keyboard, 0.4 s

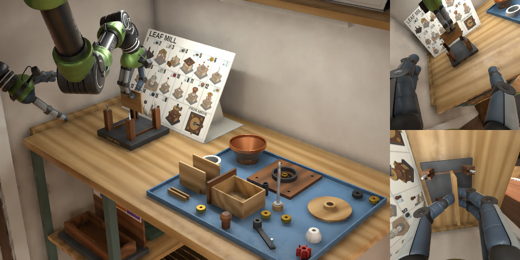R -215 724 1767, -8 99 -8, -68 -12 -72, 0, tips 0 -7 144, 12 9 146, -12 9 146. L -416 669 1621, 68 46 57, 29 54 -79, 126, tips 0 75 145, 12 -74 147, -12 -74 147. Base. Camera 880, -1 44 90, 100 3 0

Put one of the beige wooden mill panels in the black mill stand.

R> d28 r24 w42 e1
